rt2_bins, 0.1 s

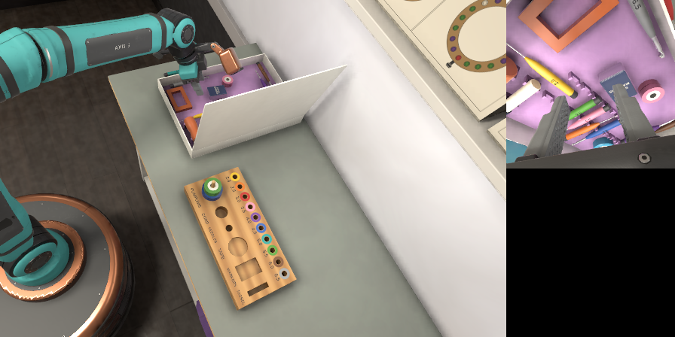R 713 54 875, 28 -18 -94, 63 78 4, 46. Camera 230 -516 1743, 43 25 -87, 74 -64 18

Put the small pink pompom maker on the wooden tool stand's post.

0 145 129 124 134 138 134 148
